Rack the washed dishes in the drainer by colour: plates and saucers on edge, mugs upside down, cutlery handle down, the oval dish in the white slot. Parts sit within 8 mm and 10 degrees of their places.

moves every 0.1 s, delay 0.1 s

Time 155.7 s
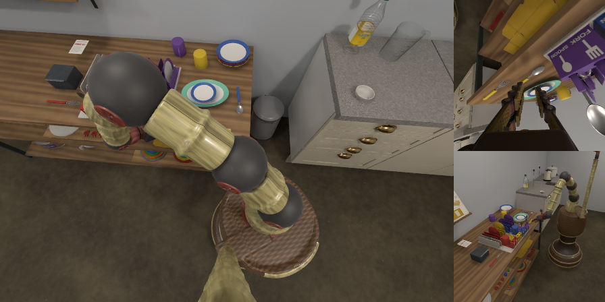C566 R438687371543567560434477572026e467557303

R515503509489512513500
R515503509489512513500
R515503511489512513500
R515504511489512513500
R514503511490512514500
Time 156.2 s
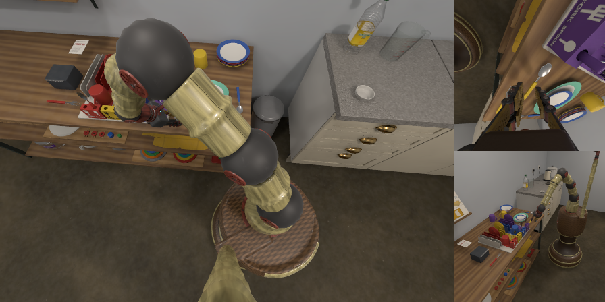C566 R444690375537584539454480586026e475552310

R514502511490512514500
R514502512490512513500
R512501514490512513500
R511501515491512514500
R510500516491513514500
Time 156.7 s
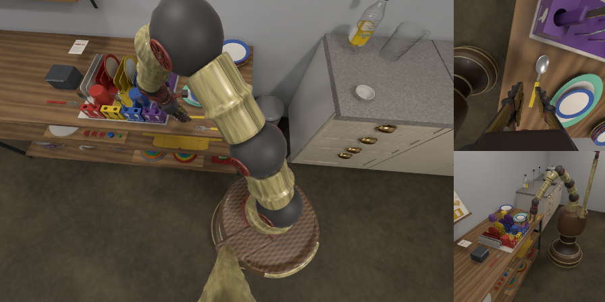C566 R450692382519597515480489597026e489549320

R508500517491513514500
R506503515492512513500
R505507512493511512500
R503506506496507507500
hold
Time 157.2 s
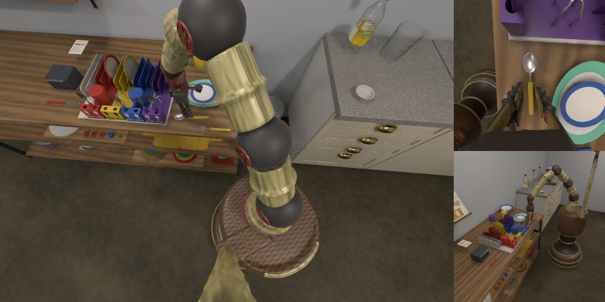C566 R452695389501600499501501600026e496551329

hold
hold
hold
hold
R503507501500499501500
